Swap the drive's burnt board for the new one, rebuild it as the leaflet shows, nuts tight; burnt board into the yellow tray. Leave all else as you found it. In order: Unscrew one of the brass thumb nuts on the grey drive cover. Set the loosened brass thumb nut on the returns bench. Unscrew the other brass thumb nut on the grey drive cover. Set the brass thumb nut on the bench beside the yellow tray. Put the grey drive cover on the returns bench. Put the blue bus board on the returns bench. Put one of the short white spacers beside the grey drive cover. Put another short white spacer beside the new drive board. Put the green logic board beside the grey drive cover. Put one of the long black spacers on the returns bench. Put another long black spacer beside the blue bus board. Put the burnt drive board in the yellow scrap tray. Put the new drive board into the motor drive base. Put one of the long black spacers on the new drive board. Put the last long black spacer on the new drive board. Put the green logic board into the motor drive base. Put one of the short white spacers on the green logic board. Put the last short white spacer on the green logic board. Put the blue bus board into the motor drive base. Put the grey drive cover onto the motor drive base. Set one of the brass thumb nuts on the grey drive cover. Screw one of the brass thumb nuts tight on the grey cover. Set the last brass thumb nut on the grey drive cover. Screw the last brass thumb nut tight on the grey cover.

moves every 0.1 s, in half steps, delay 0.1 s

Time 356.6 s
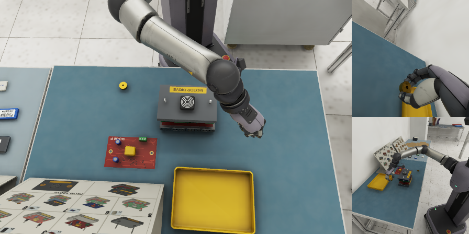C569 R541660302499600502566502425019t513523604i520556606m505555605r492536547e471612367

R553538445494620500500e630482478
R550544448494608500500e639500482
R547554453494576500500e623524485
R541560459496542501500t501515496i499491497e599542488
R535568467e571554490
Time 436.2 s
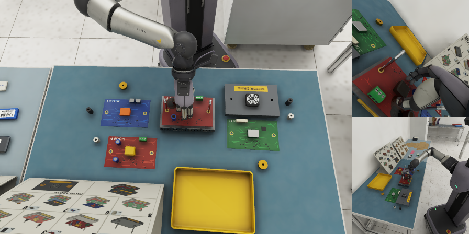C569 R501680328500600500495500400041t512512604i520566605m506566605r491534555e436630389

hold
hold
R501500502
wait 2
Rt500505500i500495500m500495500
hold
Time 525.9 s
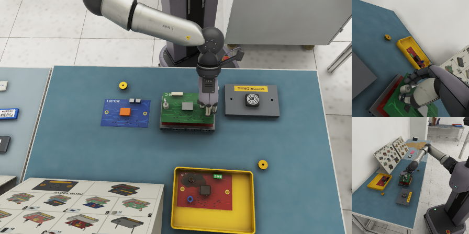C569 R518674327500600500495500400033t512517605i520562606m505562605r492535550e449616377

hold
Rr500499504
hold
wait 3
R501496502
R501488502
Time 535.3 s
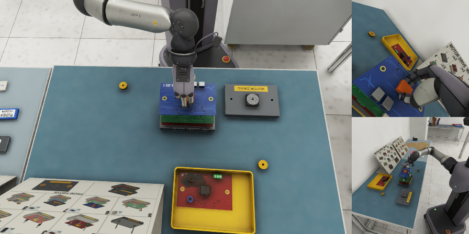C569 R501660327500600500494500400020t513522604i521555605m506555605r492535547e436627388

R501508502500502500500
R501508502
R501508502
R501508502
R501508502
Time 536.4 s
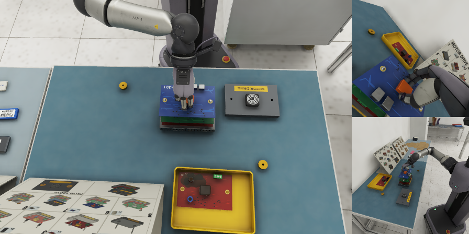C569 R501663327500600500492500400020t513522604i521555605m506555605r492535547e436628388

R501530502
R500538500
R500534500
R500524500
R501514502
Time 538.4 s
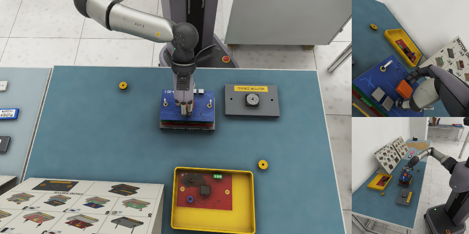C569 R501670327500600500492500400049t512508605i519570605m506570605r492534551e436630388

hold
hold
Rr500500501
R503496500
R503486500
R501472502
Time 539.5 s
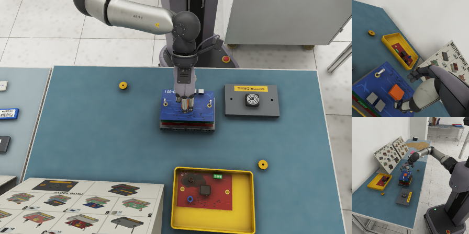C569 R503659328500600500492500400053t512506605i519572605m506572605r492534555e438625386

R608482522500498500500
R630494527
R638500530
R641510530500498500500
R640520529
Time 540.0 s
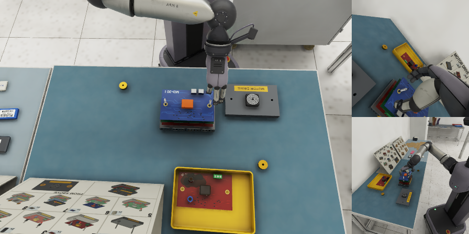C569 R527658333500600500493500400053t512506605i519572605m506572605r492534555e456607375

R634538528e628460451
R624556526e625482457
R602576522502498499500e607504461
R577586518e587518469
R547582511e560526474
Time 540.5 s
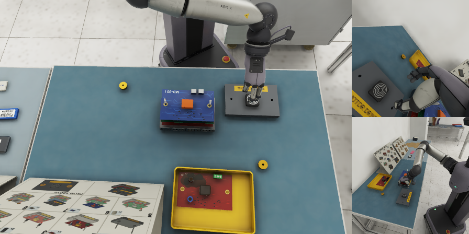C569 R549668337499600500494500400053t512506605i519572605m506572605r492534555e476602368

R525568507499498498500
R510544505
hold
R503508503
hold
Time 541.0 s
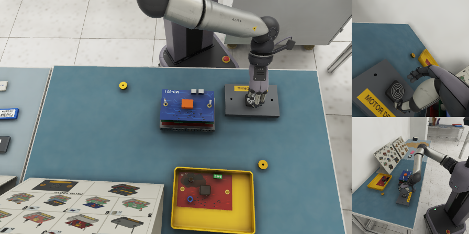C569 R554679338500600500495500400053t512506605i519572605m506572605r492534555e485606364

hold
hold
R500510503
R500522503
R500536503
R501542502
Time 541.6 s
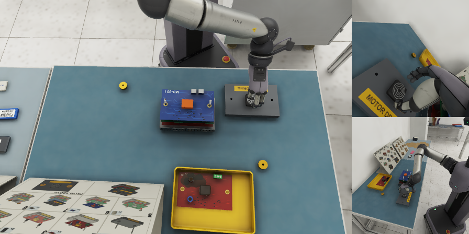C569 R554681338500600500495500400053t512506605i519572605m506572605r492534555e486607364

R501538502
R501528502
hold
hold
hold
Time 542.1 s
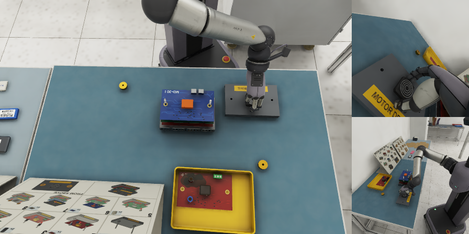C569 R554687338500600500495500400053t512506605i519572605m506572605r492534555e487609363

hold
Rt500504500i501496500m499496500
Rt500505500i501495500m499495500
hold
Rt500505500i500495500m500495500
Rt500504500i500495500m500495500
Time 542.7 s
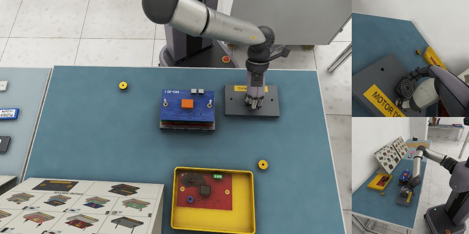C569 R554687338500600500495500400044t513510605i520567605m505567605r492534555e487609363

Rt500504500i500495500m500495500
Rt500499500i500495500m501500500
Rt500505500i499498500m500498500
Rt501514498i499495499m500495498r500500498
Rt502523495i499492498m499490497
Rt502522495i499491498r500500497
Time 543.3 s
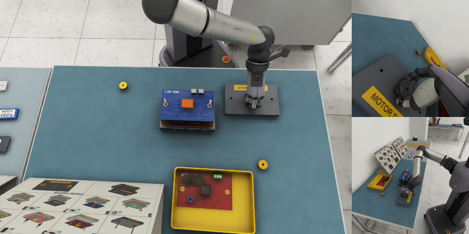C569 R554687338500600500495500400038t513513605i520564605m505564605r492534555e487609363

Rt502523495i499488498m500489497
Rt501522495m500488497r500500498
Rr500500498
Rr500500498
hold
Rr500500498
R501492502
R501482502
R500460503r500501498
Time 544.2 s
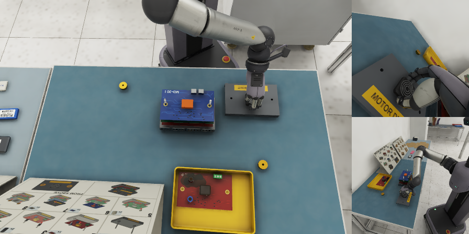C569 R554687338500600500495500400036t513514605i520563605m505563605r492534549e487609363

R500438503e481478512
R498410501e472468517
R492390499e466462522
R479378497r500501499e453460528
R461378495e440464532
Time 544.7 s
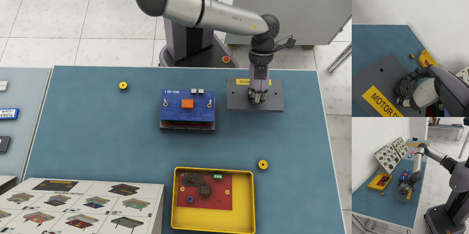C569 R554674338500600500495500400036t512514605i520563605m505563605r492535548e483604365

R437390489e418478535
R413408483e404496536
R394434479
R383458476
R376478474
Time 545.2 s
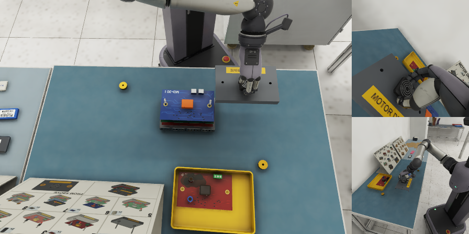C569 R540654335500600500495500400036t512514605i520563605m505563605r492536547e467601372

R373488474
R370496473
R374500475
R387504477
R406510481
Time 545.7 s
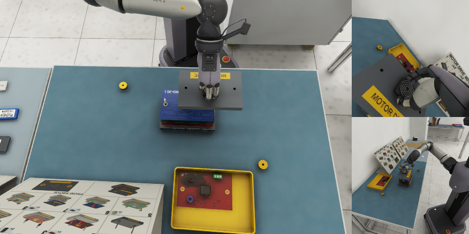C569 R514651329501600500495500400036t512514605i520563605m505563605r492536547e445613382

R438518488
R468524494
R487518498
hold
hold
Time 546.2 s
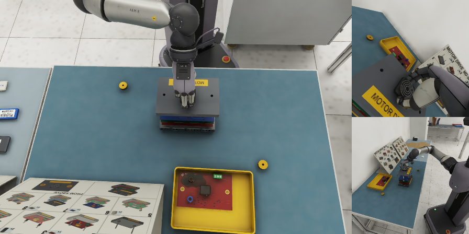C569 R501655326500600500495500400036t512514605i520563605m505563605r492536547e437625387

R501500502
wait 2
R501500502
R504504502
R504508502
R503510500
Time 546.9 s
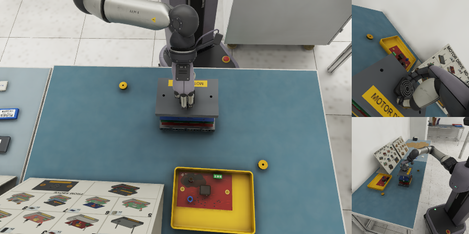C569 R501655326500600500495500400036t512514605i520563605m505563605r492536547e437625387

R501510502
R501508502
R501508502
R501508502
R501506502
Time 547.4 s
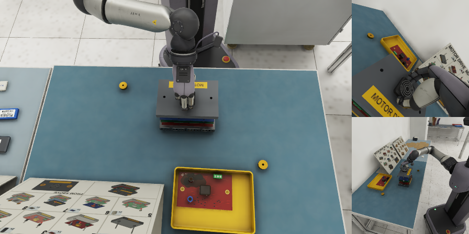C569 R501658326500600500495500400036t512514605i520563605m505563605r492536547e437625387

hold
hold
hold
R501508502
R501516502
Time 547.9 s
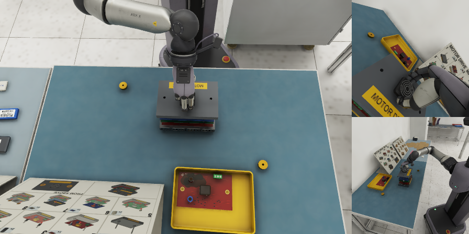C569 R501659326500600500495500400036t512514605i520563605m505563605r492536547e437626387

R501528502
R501534502
R501532502
R501522502
R503512500
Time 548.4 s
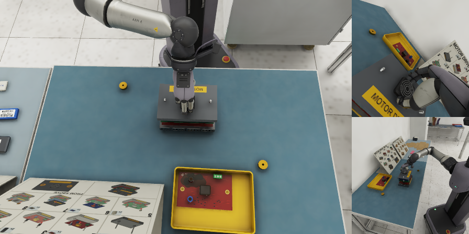C569 R501665326500600500495500400036t512514605i520563605m505563605r492536547e437627388

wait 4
R501500502t501517497i499492499m500492498
Rt500506499i500497499m500497499
Rt500499500i500501500m500501500
Rt500498500i500502500m500502500
Rt500497500i500503500m500503500
Rt500496500i500504500m500504500
Rt500495500i500506500m500506500r500499504
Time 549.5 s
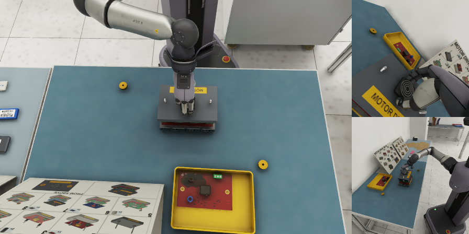C569 R501666326500600500495500400042t512511605i520566605m505566605r492536547e437628388

Rr500498505
Rt500498500m500503500r500498507
hold
Rr500500504
hold
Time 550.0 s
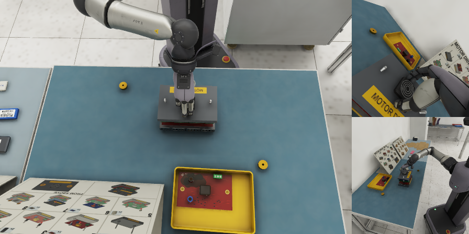C569 R501666326500600500495500400051t512507605i520571605m505571605r492534553e437628388

R501496502t500501500
R501490502
R501484502
R501474502
R498466501
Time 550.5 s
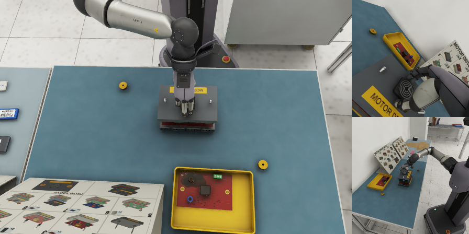C569 R501664326500600500495500400051t512508605i520571605m505571605r492534555e437627388

R485462510
R465462520
R432474538
R406484554e464610571
R388494564e470628587
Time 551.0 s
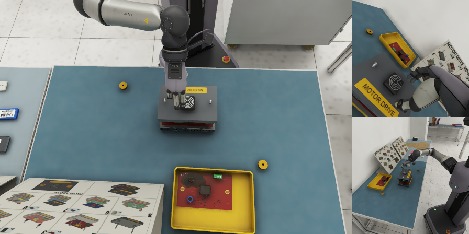C569 R494658330500600500495500400051t512508605i520571605m505571605r492534555e434632391

R378500567
R375506570e491610604
R374512571e499596610
R375522570
R378534570e512572623
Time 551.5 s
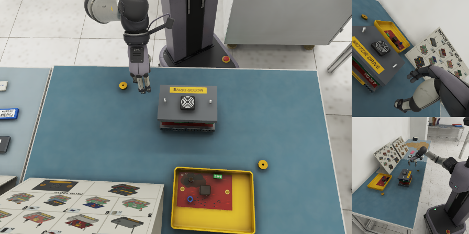C569 R470658343501600499495499400051t512508605i520571605m505571605r492534555e430656410

R385554564e517556629
R399570557
R424576543
R449574529
R468570518e506486580
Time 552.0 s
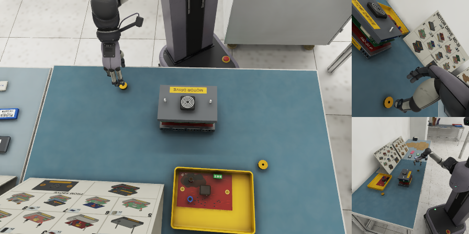C569 R448672355501600500495500400051t512508605i520571605m505571605r492534555e435670438

R481564512e484438581
R488560508e473412575
R494542505e479426548
Re488458526
R501510502
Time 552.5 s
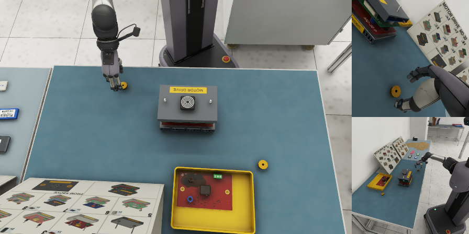C569 R445683356500600500495500400051t512508605i520571605m505571605r492534555e431658450

hold
hold
hold
R504510499t500505500i500495500m500495500e497490503
R504522499e495482507
R504536499t500501500i500499500m500499500e495478510
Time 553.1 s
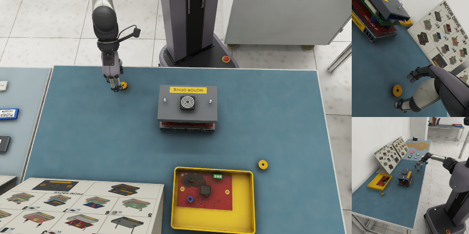C569 R445684356500600500495500400047t512509605i520569605m505569605r492534555e431657451

R503542500t501514498i499493499m500493498r500500499e497480508
R503538500t500501500i500499500m500499500r500499500e495480507
R502528499t501512498i499493499m500493499r500500499e495482504
R502516499t500495500i500502500m500502501r500500501e495486504
Rt500496500
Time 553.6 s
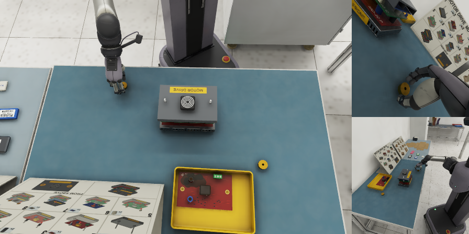C569 R445691356500600500495500400035t513517604i520564605m505564605r492534555e430653453

hold
hold
hold
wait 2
Rt500504500i500496500m500496500
Rt500505500m500495500
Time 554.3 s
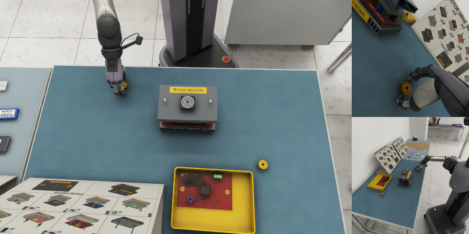C569 R445692356500600500495500400040t513513604i520566605m505566605r492534556e430652453

Ri500495500m500495500
Rt500504500i500496500m500495500
Rt500503500i500496500m500495500
Rt500503500i500496500m500495500
Rt500503500i500496500m500495500
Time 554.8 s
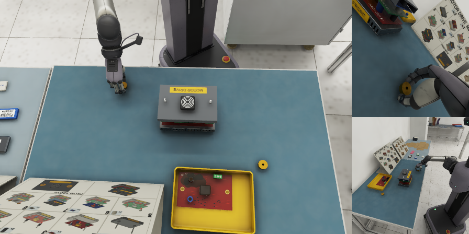C569 R445692356500600500495500400027t513519604i520559605m505558605r492534556e430652453

Rt500503500i500496500m500495500
Rt500504500i500496500m500499500
Rt500499500i500496500
Rt500503500i500499500m500497499
Rt500508498i500498499m500494498r500500498
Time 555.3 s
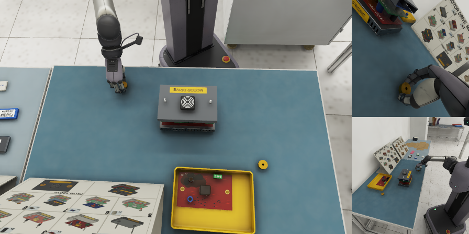C569 R445692356500600500495500400023t513520605i520555605m505556606r492534556e430652453

Rt501511498i500497499
Rr500500497
Rt501511497i499495499m499494498
Rr500500498
Rr500500498
Rm500494498r500500498
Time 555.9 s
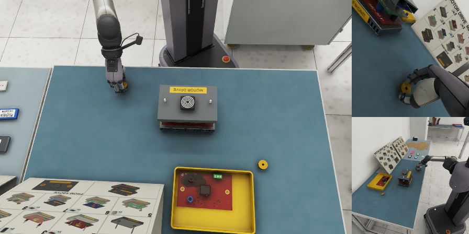C569 R445692356500600500495500400020t513522604i520555605m505554605r492534553e430652453

Rr500500498
Rr500500498
R503498500r500500498
R503492500
R503482500500496500500r500501498e493476498
R503460500500484500500e489460499
R506440498500470500500e486454493
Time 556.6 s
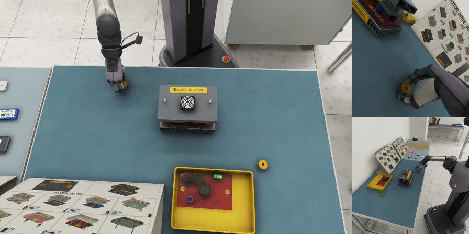C569 R445690356500600500496500400020t513522604i520555605m505554605r492534548e429650453

R512412492500460500500e486464481
R521392484500454500500r500501499
R537382475500452500500
R552382465500452500500e477486422
R569394455500452500500t500513497i499493498m500493498e478488402
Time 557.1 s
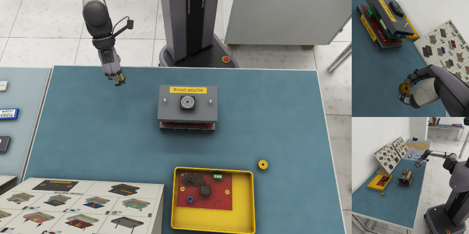C569 R449672354500600500524500403020t513522604i520555605m505554605r492536547e425643445

R581408444500452500500e483484381
R593426436500452500500
R601442430500454500500m500493497
R608458426500454500500
R610472425500454500500
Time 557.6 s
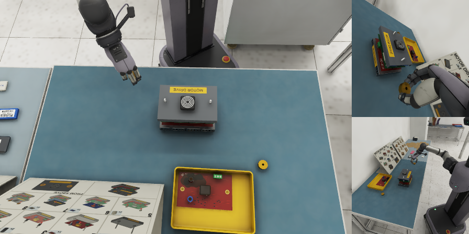C569 R466655342500600500555500416020t512522604i520555605m505554606r492536547e424638420

R602486431498456501500
R586498443498460501500t501514496
R559510461499472498500
R535516477499486498500
R518514490
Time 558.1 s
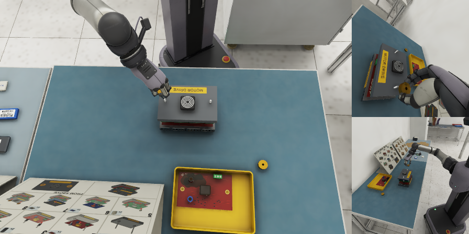C569 R483654330500600500575500434020t513522604i520555605m505554605r492536547e428634403

hold
hold
hold
hold
R501500502
R501504502
